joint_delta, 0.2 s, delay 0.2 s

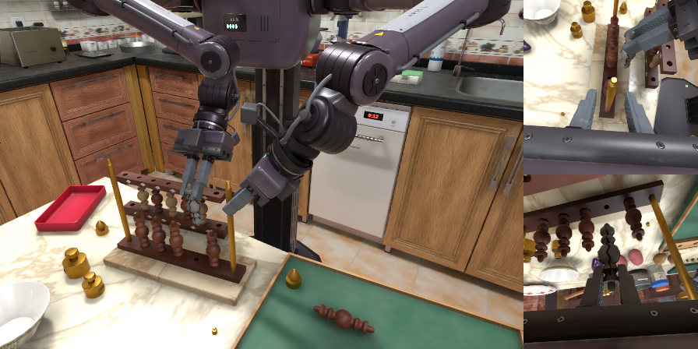R joints 93 4 -115 103 -70 -45 16, 496 27 178, 68 2 -73, 7 99 10, 18. L joints 90 53 -109 91 -42 31 47, 525 137 198, 1 -67 -74, -100 -1 0, 36. Torso joints 802. Base. Camera 948 348 512, -82 -32 -48, -36 93 -1

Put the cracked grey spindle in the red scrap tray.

R594582507639482583692483 L531527481472465548451500 T499 B500500500
